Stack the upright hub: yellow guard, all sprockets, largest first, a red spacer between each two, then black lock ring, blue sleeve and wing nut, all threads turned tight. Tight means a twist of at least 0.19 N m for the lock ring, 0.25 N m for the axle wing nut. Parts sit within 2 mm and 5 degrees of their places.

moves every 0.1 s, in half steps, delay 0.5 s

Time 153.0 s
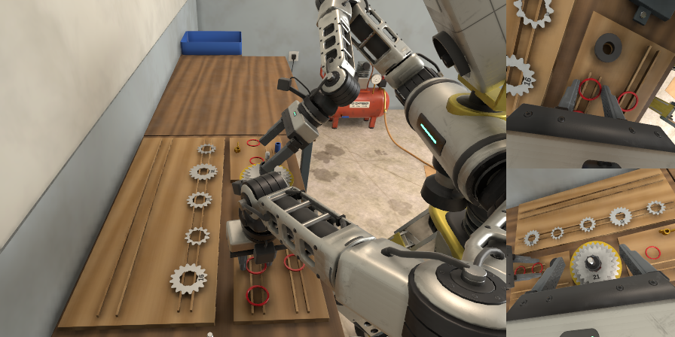C534 R503593413434575496493499600101e552527482 L500629361495597523598500522041e539560288

R468502521512472482500 L502430521
R468504521511472481500 L505416540
R470506523511472481500 L507418560e482454541
R471508522512472482500 L510426575e476454554
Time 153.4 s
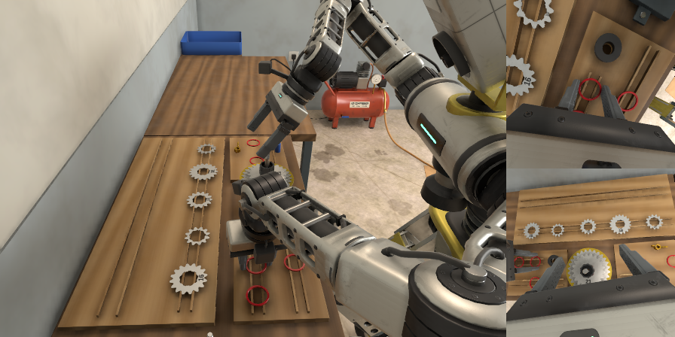C534 R496592417446584491473492596101e553530488 L500627361495597524598500522041e540559288

R473512521512470482500 L510430583e476458562
R473514521512472482488 L511434584e478460568
R465522526512472482500 L512442590e480462574
R455534530512472482500 L513456595e480470578
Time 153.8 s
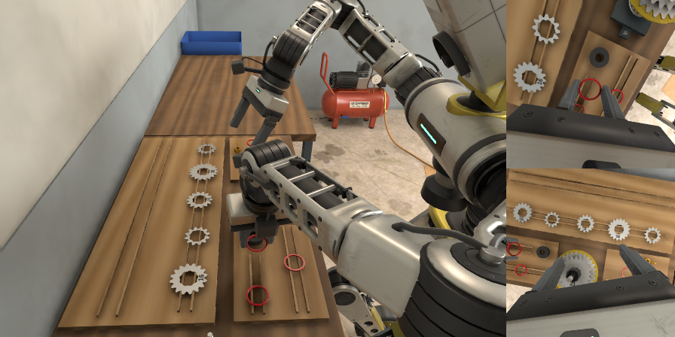C534 R490593421459591489454491588101e550535489 L501612367495597524598500522041e538551293

R450550536512472482500 L511478599e480480585
R446562538512472482500 L511494599e483490586
R448568537510472483500 L510504583e487496571
R453568534512474485500 L508506559
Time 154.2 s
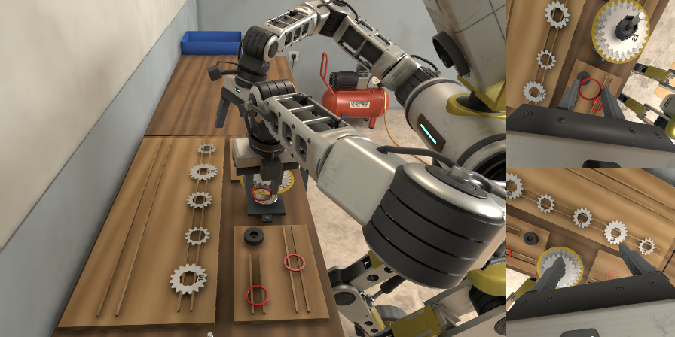C534 R483596427477597490432492573089e544540486 L503595389495597523598500522041e533542309

R463554527509480489500 L504504531
R473538518507486493500
R487518509
R495504503502498499500
